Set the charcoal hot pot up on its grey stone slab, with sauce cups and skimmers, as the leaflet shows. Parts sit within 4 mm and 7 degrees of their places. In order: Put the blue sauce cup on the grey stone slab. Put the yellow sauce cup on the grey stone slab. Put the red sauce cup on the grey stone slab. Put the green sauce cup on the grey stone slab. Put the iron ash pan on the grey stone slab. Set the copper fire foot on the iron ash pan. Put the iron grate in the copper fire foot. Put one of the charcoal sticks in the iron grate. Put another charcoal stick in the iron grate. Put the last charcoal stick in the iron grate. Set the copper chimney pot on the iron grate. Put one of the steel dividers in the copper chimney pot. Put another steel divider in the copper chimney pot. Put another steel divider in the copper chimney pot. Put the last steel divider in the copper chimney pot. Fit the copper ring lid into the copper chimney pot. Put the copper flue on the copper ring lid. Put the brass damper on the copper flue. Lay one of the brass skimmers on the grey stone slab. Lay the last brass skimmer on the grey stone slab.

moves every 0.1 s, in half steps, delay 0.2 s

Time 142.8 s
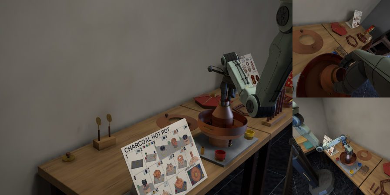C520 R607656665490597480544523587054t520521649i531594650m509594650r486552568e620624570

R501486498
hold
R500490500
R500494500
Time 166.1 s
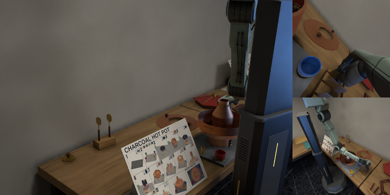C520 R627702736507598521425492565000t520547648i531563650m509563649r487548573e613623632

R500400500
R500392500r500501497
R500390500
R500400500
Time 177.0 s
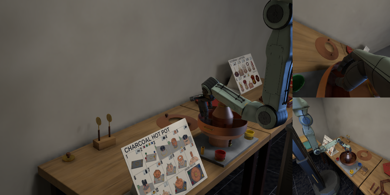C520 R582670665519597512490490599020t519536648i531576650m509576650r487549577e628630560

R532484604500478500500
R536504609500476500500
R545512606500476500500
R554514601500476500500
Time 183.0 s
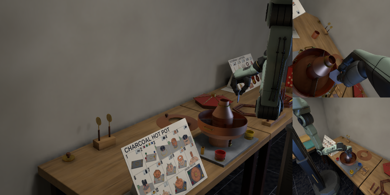C520 R623641663500597523405492531000t519547648i530563650m507564649r487552567e630629573

R446532413497468503500
R457560434497468503500
R472574455497472503500
R485576476499476501500
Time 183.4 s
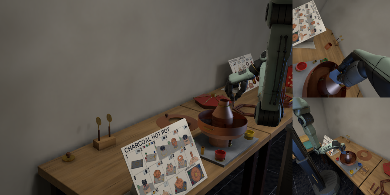C520 R610647641494597521400492506000t519547648i530563650m507564649r487552567e625630558

R493566490499484501500
R497552497499490501500
R499532499
R499512499
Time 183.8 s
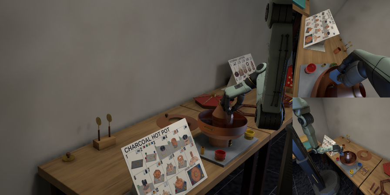C520 R608660638490598519401492494000t519547648i530563650m507564649r487552567e624630554

R500502500
hold
hold
hold
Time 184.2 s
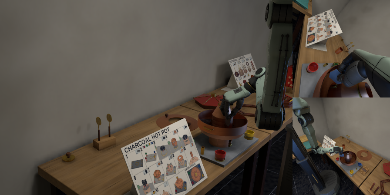C520 R608663638490598519401491492000t519547648i530563650m507564649r487552567e624630553

hold
R500502500500502497500
R500506503
R500508503
R500508503
R500510503
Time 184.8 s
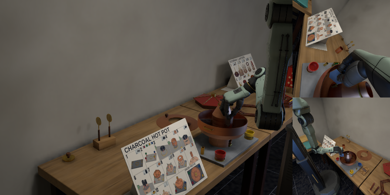C520 R608664638492598519400493493000t519547648i530563650m507564649r487552567e624630553

R500510503
R500510500
R500510500
R500510500
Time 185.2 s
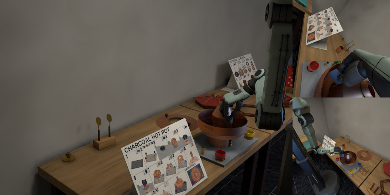C520 R608667639492598519400493493000t519547648i530563650m507564649r487552567e624630553

R500510500
R500512500
R501512501
R501510501
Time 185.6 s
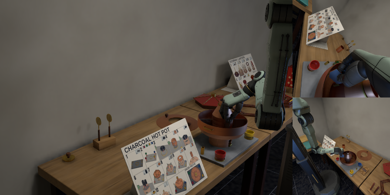C520 R608670639491598519400493493000t519547648i530563650m507564649r487552567e624630553

R500510500
R500510500
R500510500
R500510500m500490495
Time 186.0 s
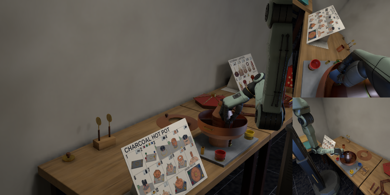C520 R608672639491598519401493493000t519547648i530563650m507564649r487552567e624630552

R500510500
R500510500
R500510500
R500512500
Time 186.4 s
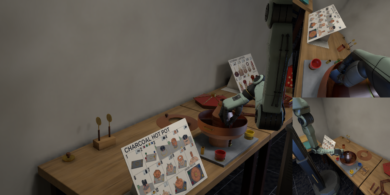C520 R608674639492598519400493493000t519548648i530564650m508564649r487552567e624629552

R500510500
R500510500
R500510500
R500510500
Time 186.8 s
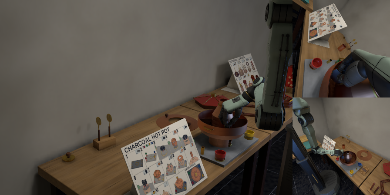C520 R608677639492598519400493493000t519548648i530564650m508564649r487552567e624629552

R500510500
R500510500
R500510500
R500510500
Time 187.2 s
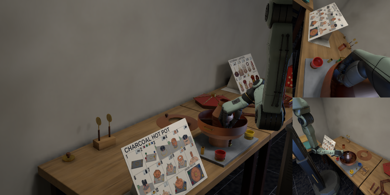C520 R608679639492598519400493493000t519548648i530563650m508564649r487552567e624629552

R500510500
R500506500
R500502500
hold
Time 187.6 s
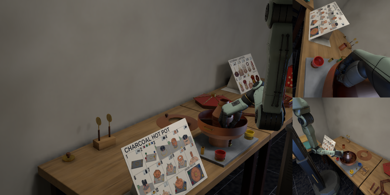C520 R608681639491598519400493493000t519548648i530563650m508564649r487552567e624629552

hold
Rt502514495i499492497m499494497
R500500500t500502499i500499499m500499499
Rt500499500i500501500m500501500
hold
Rt500499500i499501500m500501500
Rm500501500
Rt500496500i500504500m500504500
R500496500t500491500i500510500m500508500r500498505
R501476501500502500500i501509500m500508500r500498506
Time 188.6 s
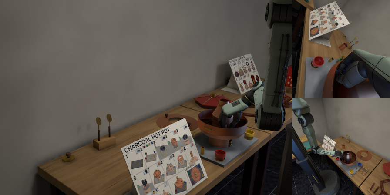C520 R608681639492598519400493493005t519543648i530567650m509568649r487552567e624629552

R501452501t501495501r500499508
R503428503500508500500r500499507
R508412506500514500500r500499506
R521404513499516501500
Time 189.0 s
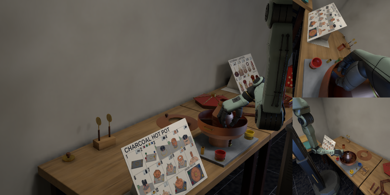C520 R608672640492598520400493496019t519536649i531575650m509575649r487550575e624629552

R535404525499518501500r500499502
R558426541499520499500
R580456556499520499500
R590490564500518500500
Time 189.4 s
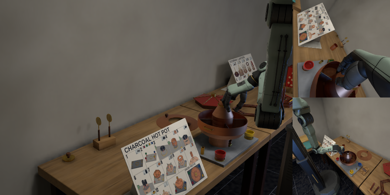C520 R618651646495598521401493512019t520537649i531575650m509575649r487548579e625630560

R591516565500518500500
R586532570500520500500
R578540574500520497500
R565544584500520497500
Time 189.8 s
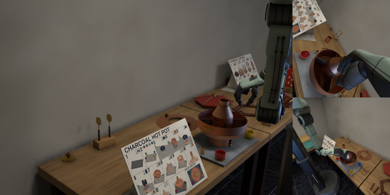C520 R636654659496598521403491524019t520537649i531575650m509575649r487548579e632629573

R552546594501520499500
R534546600503520497500
R517546605503520497500
R497544607503520497500
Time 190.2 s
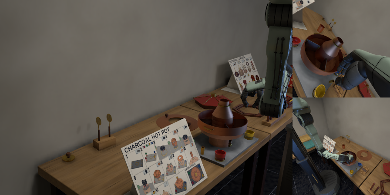C520 R647663679500598521408492538019t520537649i531575650m509575649r487548579e638627586

R485542607503520497500
R476540605503520497500
R470542602504520499500
R470548594504518499500
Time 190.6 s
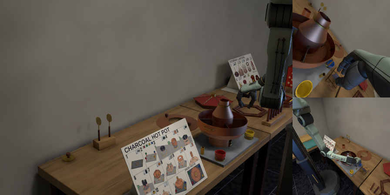C520 R646673702504598520414493551019t520537649i531575650m509575649r487548579e641622600

R476554583504516499500
R480558563503516500500
R486558543503514500500
R492552524503510497500
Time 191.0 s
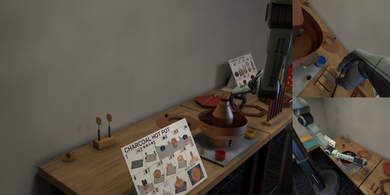C520 R641684720507598520421493561019t520537649i531575650m509575649r487548579e641616613

R495540510503506497500
R497524503503504500500
hold
hold
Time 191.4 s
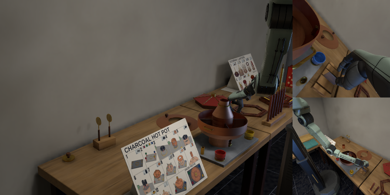C520 R640693724508598520425493566019t520537649i531575650m509575649r487548579e640613616

hold
R499518499t500503500i500498500m500499501
R499536499t500507500i500494500m500496501
R499542501m500495500
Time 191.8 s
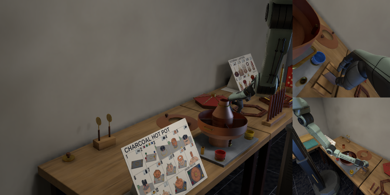C520 R639696724508598520425493566017t520538649i531574650m509575650r487548579e640613617

R500536500t500506500i500494500m500494500
R499526499t500506500i500494500m500494500
R499516499t500506500i500494500m500495500
R500508500t500506500i500494500m500494500
